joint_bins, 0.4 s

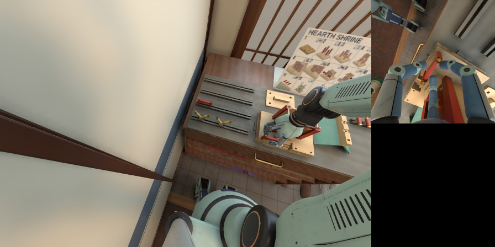R joints 12 12 128 1 36 -13, 330 -81 74, -7 -1 -100, 100 -1 -7, 31, tips 0 -24 147, 20 12 146, -20 12 146. Torso joints 276. Base. Camera 30 228 641, 40 12 -91, 30 -95 0

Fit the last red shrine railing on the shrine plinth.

117 105 115 126 164 140 56 128 128 128 128 128 128 128 128 128 128 128 128 128
